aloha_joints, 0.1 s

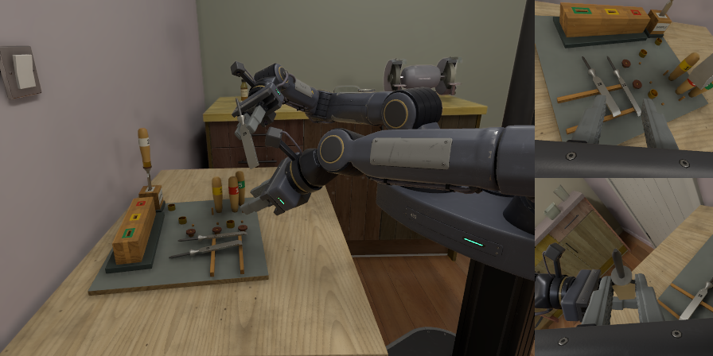R joints 89 75 110 114 119 -45 7, 488 -277 270, 69 64 -35, 44 -75 -50, 23. L joints 10 77 62 93 77 -26 46, 527 -189 152, 34 -77 -55, -78 -55 30, 38. Torso joints 509. Base. Camera 833 378 436, -48 -80 -35, -85 52 -3
[0.182, 1.337, 1.076, 1.627, 1.348, -0.462, 0.809, 0.34, 1.552, 1.302, 1.916, 1.981, 2.069, -0.781, 0.126, 0.21, 0.509, 0.000, 0.000, 0.000]

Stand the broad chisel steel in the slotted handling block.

[0.138, 1.354, 1.052, 1.669, 1.006, -0.615, 1.179, 0.34, 1.485, 1.149, 1.783, 1.938, 1.915, -0.668, 0.315, 0.12, 0.508, 0.000, 0.000, 0.000]
